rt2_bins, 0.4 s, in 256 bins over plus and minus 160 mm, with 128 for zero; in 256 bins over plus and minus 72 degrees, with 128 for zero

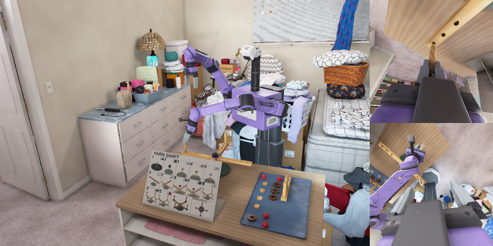R 497 -132 1338, 0 0 -100, 0 -100 0, 94. L 606 -79 984, 39 -20 -90, 45 89 0, 17. Base. Camera 1498 1486 1770, -47 -81 -34, -85 52 -6

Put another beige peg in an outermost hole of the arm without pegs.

0 128 128 128 128 128 128 0 128 128 121 128 128 128 237 128 128 128
